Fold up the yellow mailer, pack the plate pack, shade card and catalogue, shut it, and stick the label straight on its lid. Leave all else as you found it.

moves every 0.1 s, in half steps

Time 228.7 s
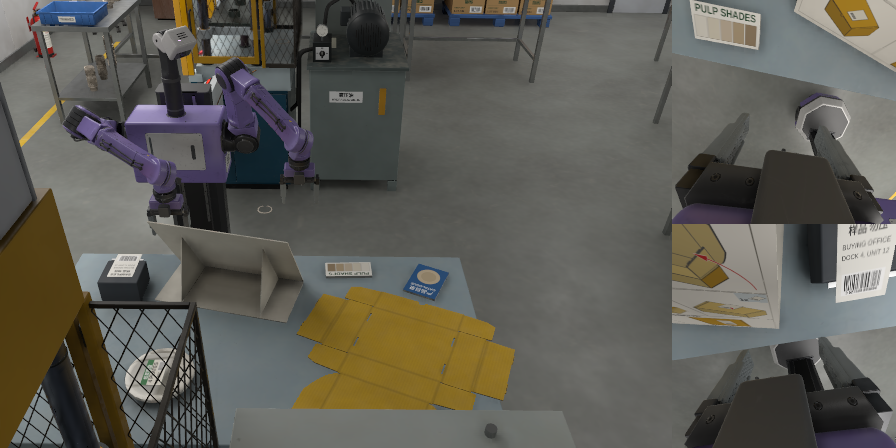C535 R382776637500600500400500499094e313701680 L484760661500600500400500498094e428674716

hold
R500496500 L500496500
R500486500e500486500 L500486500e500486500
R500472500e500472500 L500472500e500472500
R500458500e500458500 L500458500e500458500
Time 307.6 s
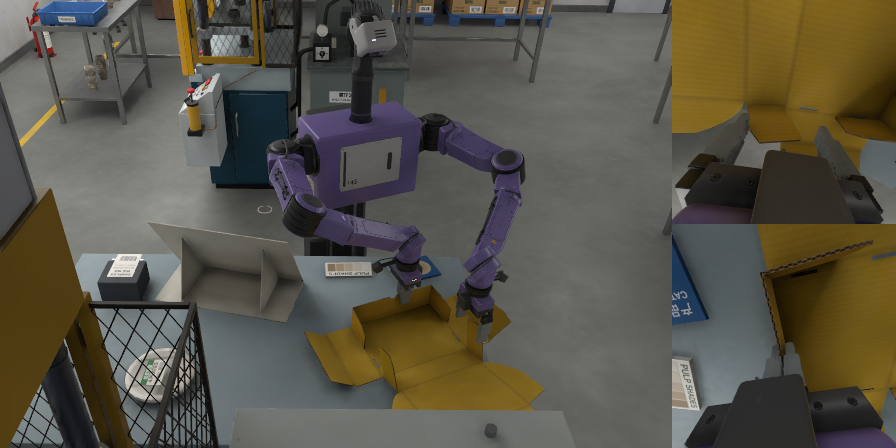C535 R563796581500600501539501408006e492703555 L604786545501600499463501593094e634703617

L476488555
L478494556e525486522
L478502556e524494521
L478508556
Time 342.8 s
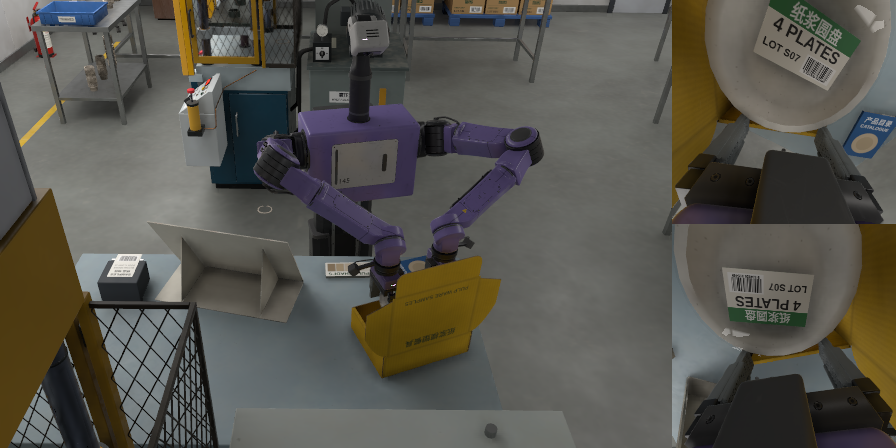C535 R545775548498600499535500406094e475677567 L585775563501600501463499593094e641685615

hold
hold
hold
R508496508
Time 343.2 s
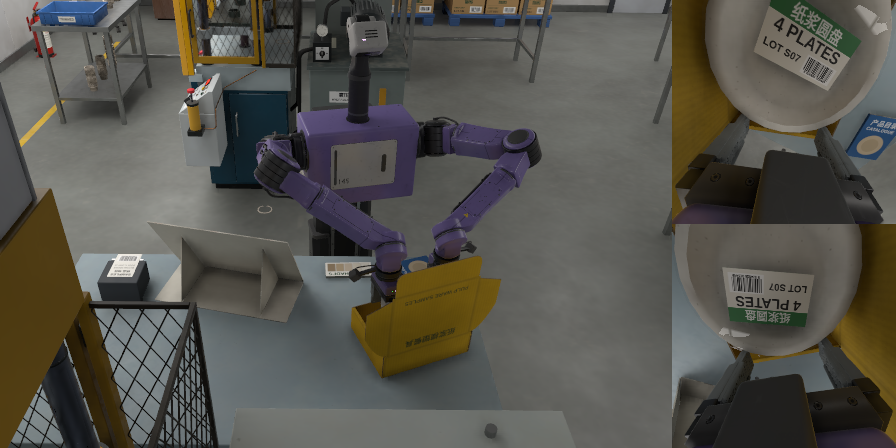C535 R545775545499600499535500406094e476679567 L585775561501600502463499593094e639686613

hold
hold
hold
R507514506 L494514501
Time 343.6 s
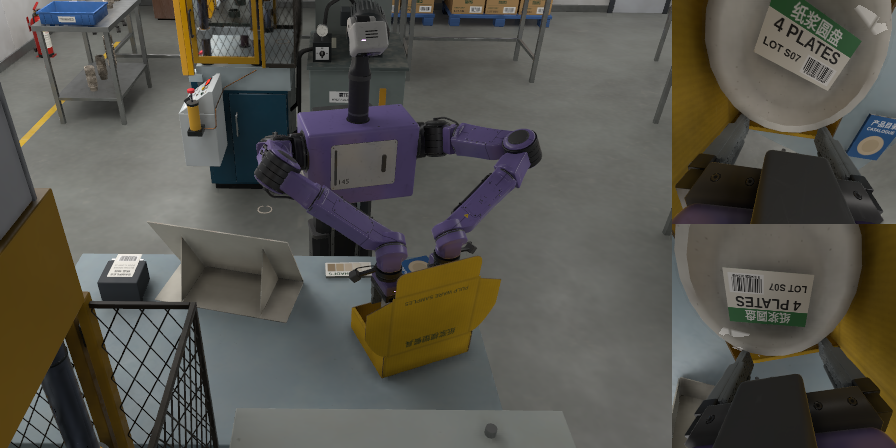C535 R545775544499600499535500406094e476679567 L586775560501600502463499593094e639686614

R508530510 L495530505
R510548511500496498500 L496546507
R508556508 L497554505
R507568506 L495566503e495536486
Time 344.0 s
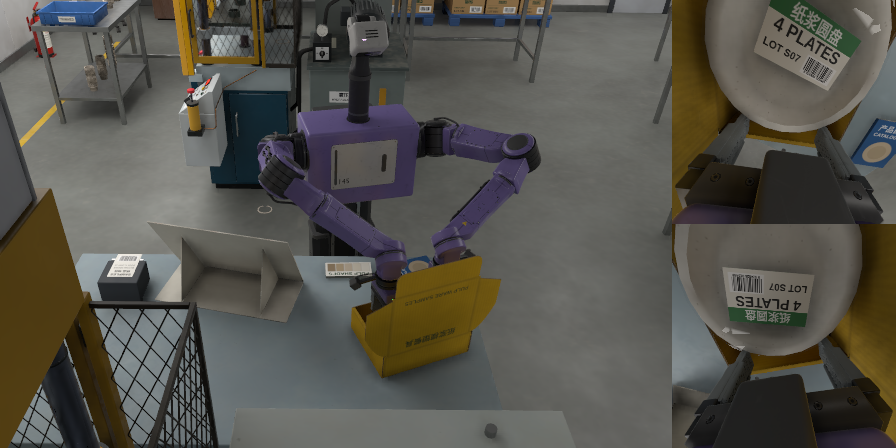C535 R546784545499600499536500407094e478682566 L586784561501600502463499593094e639689612

R505576505 L494576501e494546484
R505582505 L494582501e492550484
R505582503 L494580501e491548486
R507568504 L494564501
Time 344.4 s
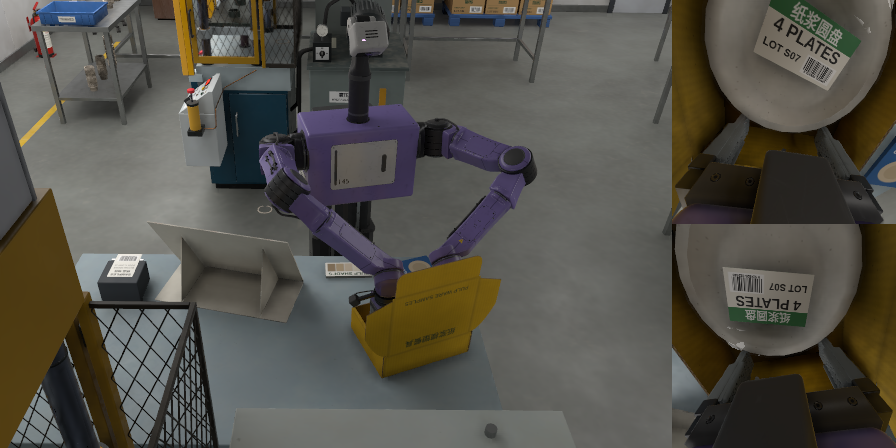C535 R546798546499600500536500407094e482691564 L586798561501600502463499593094e637697609

R505548503 L494546501
R505524503 L494524501
R503508505 L496508501
R494502501e486506497 L503500505
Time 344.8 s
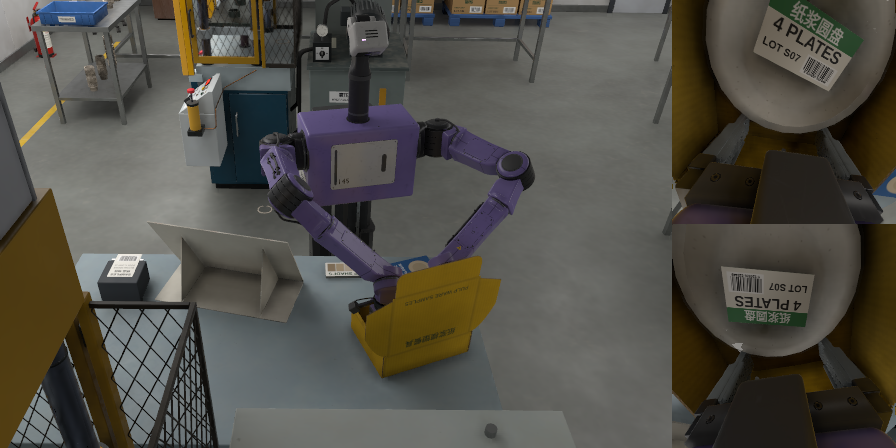C535 R545803546499600500536500407094e484695564 L586803562501600502463499593094e636700608

R484502496 L513500507
R483500494 L515500508
L509500504
hold
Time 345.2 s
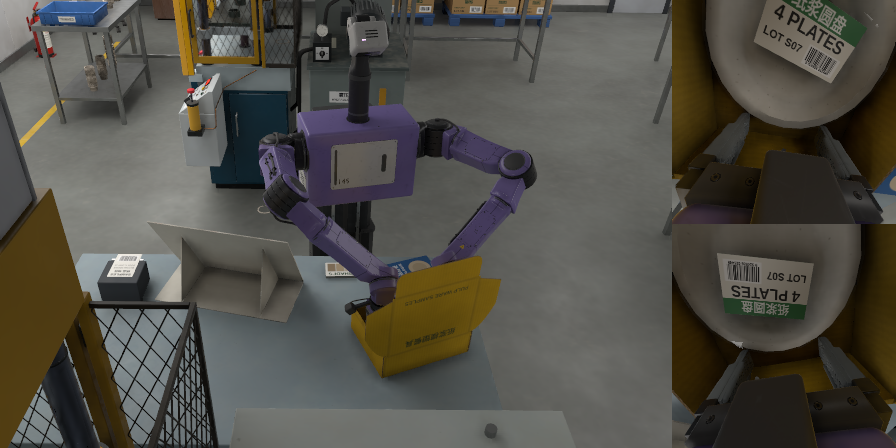C535 R543803545500600500537500407094e481695564 L588803563500600501464499593094e638700610

hold
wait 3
R502500499
hold
hold
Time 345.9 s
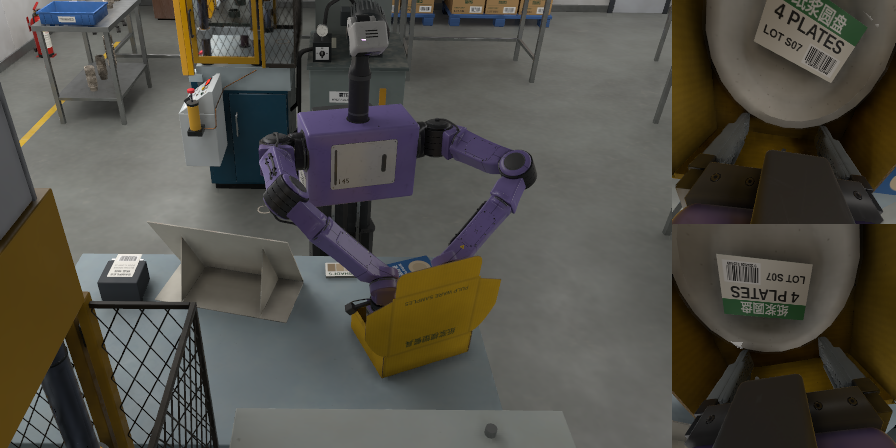C535 R544803545500600500537500407094e481695564 L588803563500600501464499593094e638700610

hold
R498452500 L500450500
R498404500 L500400500e521446525
R500366500 L500362500e521430532
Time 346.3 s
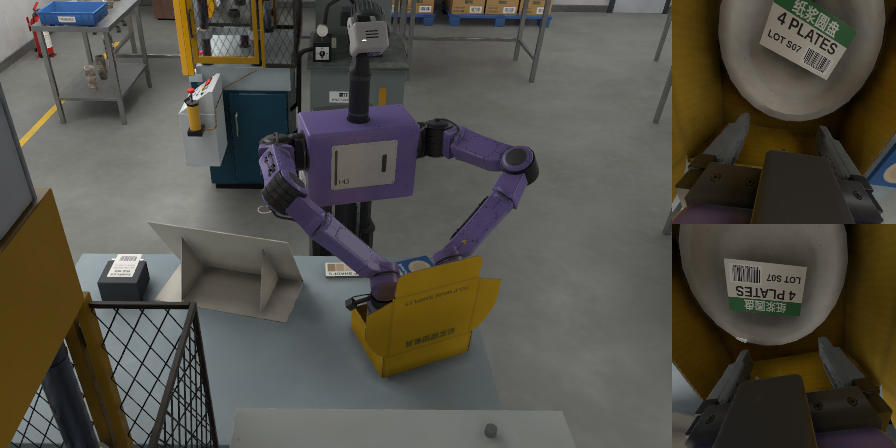C535 R544795544500600500537500407094e479690564 L588795562500600501464499593094e639695611

R493370502 L492368508e515434530
R460406486 L458408531500508500500e501448515
R417450468 L421456557502516500500e481468491
R386482454 L394490575502522500500e467480474
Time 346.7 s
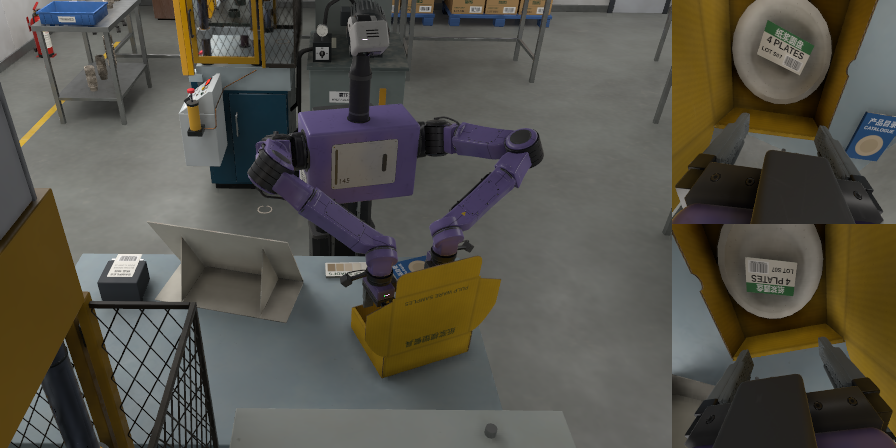C535 R538777543500600499537499407094e469679566 L582777567500600501468499595094e640686615

R374492451 L386498582502522500500e457484465
R371494453 L387500586500522500500e450486461
R383494458 L389500587500522500500e437490454
R420496473 L391500587500522500500
